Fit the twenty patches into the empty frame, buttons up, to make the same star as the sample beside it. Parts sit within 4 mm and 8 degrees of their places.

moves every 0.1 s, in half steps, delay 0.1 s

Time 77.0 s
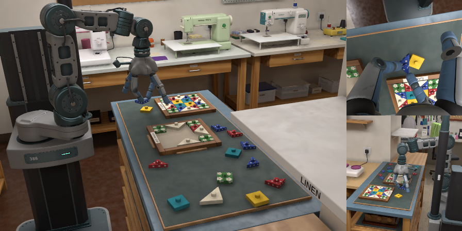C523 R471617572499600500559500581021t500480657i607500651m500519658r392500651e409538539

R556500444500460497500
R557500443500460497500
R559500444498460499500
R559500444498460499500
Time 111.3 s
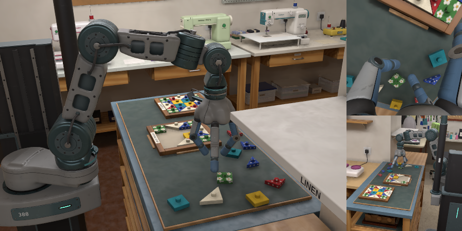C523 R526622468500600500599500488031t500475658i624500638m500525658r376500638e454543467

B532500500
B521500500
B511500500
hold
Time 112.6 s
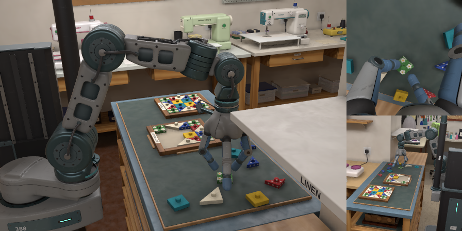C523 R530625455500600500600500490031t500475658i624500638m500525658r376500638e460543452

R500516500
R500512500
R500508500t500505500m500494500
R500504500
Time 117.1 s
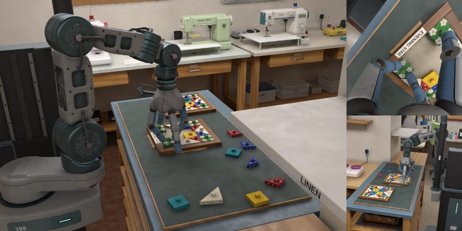C523 R493626504500600500596500527021t500479658i608500650m500519658r393500651e437538464

R498506489
R498504489
R497502490
R499502494
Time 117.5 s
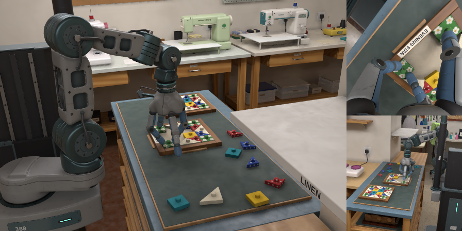C523 R492627502500600500596500527021t500479658i608500650m500519658r393500651e437538463

R500504497t500505498m500493497r499500500
Rt500502499i507500496m500497498r493500495
Rt500499500i513500490m500502499r487500491
Rt500498500i513500490m500504499r486500490
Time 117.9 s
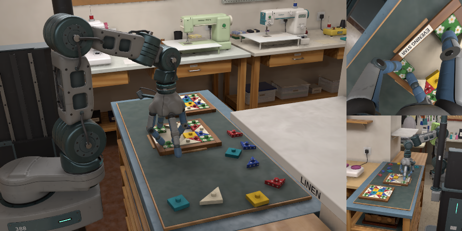C523 R492628501500600500596500527021t500479658i609500650m500519658r391500650e437538462

Rr489500491
Ri506500495
hold
hold
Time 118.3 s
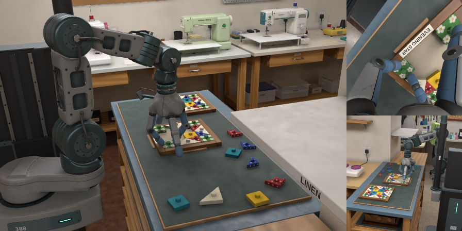C523 R492628501500600500596500527026t500478657i621500641m500523657r378500640e437538462

R499490502
R501480498
R505474486500506500500
R513472470500512500500t500498500m500502500
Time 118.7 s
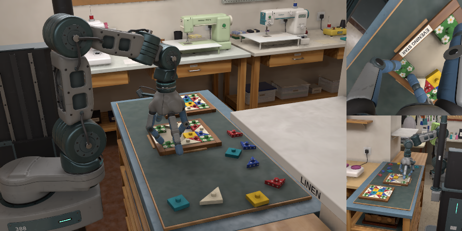C523 R492626501500600500596500527027t500477658i624500638m500523657r376500638e436538462

R522472447500522500500
R531474428500530500500t500498500
R536482417500534500500
R537490413498536499500
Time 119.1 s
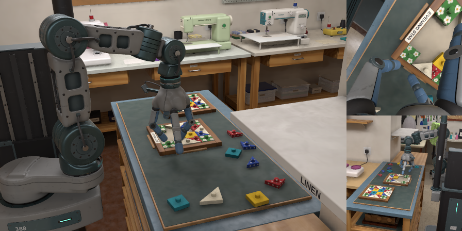C523 R496620491500600500599500513031t500475658i624500638m500525657r376500638e435538458

R537494410498536499500
R537498410500536500500
R538500411500536500500
R538500411498536499500
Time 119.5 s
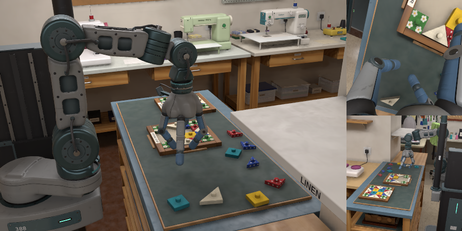C523 R504619473500600500599500487031t500475658i624500638m500525657r376500638e437538454

R537500413498536499500
R538500411498536499500
R538504411500536500500
R537506413500536500500
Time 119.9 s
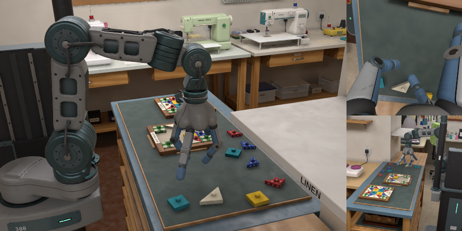C523 R512619454500600500592500462031t500475658i624500638m500525657r376500638e442538450

R535510416498534499500
R530512425498530499500
R523510445498522499500
R517508463500514497500
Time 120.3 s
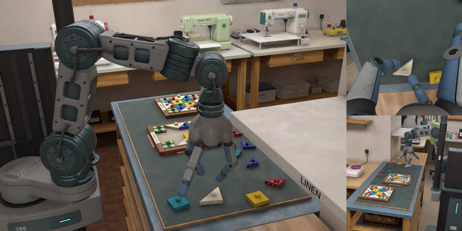C523 R519620439499600500582501442031t500475658i624500638m500525657r376500638e450540445

R507504483500508497500
hold
hold
hold
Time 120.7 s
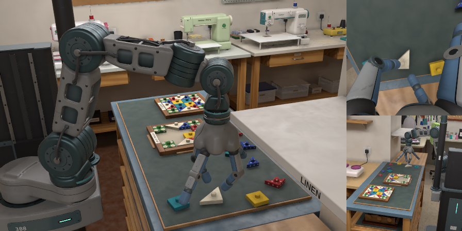C523 R522622432500600500576500435031t500475658i624500638m500525657r376500638e452541443

hold
hold
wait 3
R502510501
R502520501
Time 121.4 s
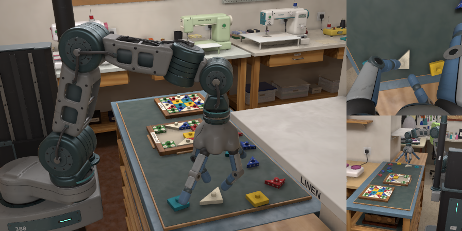C523 R522622432500600500576500435031t500475658i624500638m500525657r376500638e452541443

R502526501
R500524500
R500520500
R500516500
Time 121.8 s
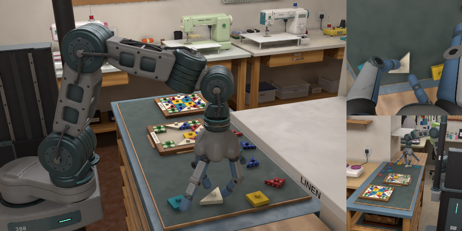C523 R522627432500600500576500435031t500475658i624500638m500525657r376500638e453541443

R500510500
R500506500t500505500m500496500
R500504500
R500504500t500505500m500496500
